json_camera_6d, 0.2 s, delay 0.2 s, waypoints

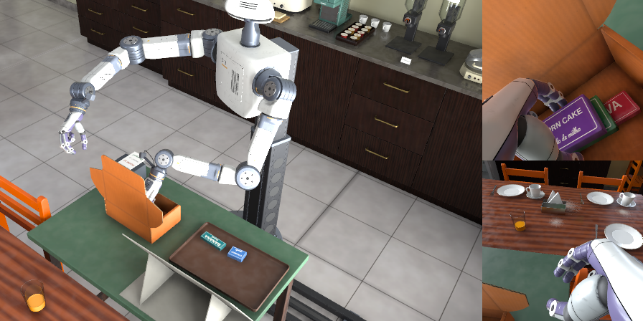R -613 -45 1905, 30 92 23, -73 38 -57, 30, tips 15 25 124, 24 69 125, 6 69 125, -10 40 66, -21 39 60. L -379 187 1977, -7 78 62, 60 -46 65, 66, tips 15 -6 124, 24 -87 125, 7 -87 125, -10 -40 63, -22 -40 56. Base. Camera 1445, 7 -78 -62
{"right": {"position": [-0.613, -0.045, 1.905], "rotation": [0.614, -0.002, -0.790, -0.730, 0.380, -0.568], "gripper": 0.030, "thumb": [0.015, 0.025, 0.124], "index": [0.024, 0.069, 0.125], "middle": [0.006, 0.069, 0.125], "ring": [-0.010, 0.040, 0.066], "little": [-0.021, 0.039, 0.060]}, "left": {"position": [-0.379, 0.187, 1.977], "rotation": [-0.795, -0.420, 0.438, 0.603, -0.459, 0.653], "gripper": 0.066, "thumb": [0.015, -0.006, 0.124], "index": [0.024, -0.087, 0.125], "middle": [0.007, -0.087, 0.125], "ring": [-0.010, -0.040, 0.063], "little": [-0.022, -0.040, 0.056]}, "base": [0.000, 0.000, 0.000]}

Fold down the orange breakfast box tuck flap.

{"right": {"position": [-0.613, -0.045, 1.904], "rotation": [0.609, -0.004, -0.793, -0.734, 0.375, -0.566], "gripper": 0.030, "thumb": [0.015, 0.024, 0.124], "index": [0.024, 0.068, 0.125], "middle": [0.006, 0.069, 0.125], "ring": [-0.010, 0.040, 0.066], "little": [-0.021, 0.040, 0.060]}, "left": {"position": [-0.375, 0.162, 1.958], "rotation": [-0.795, -0.420, 0.438, 0.602, -0.459, 0.653], "gripper": 0.067, "thumb": [0.015, -0.005, 0.124], "index": [0.024, -0.088, 0.125], "middle": [0.007, -0.088, 0.125], "ring": [-0.010, -0.040, 0.066], "little": [-0.022, -0.040, 0.057]}, "base": [0.000, -0.001, 0.000]}
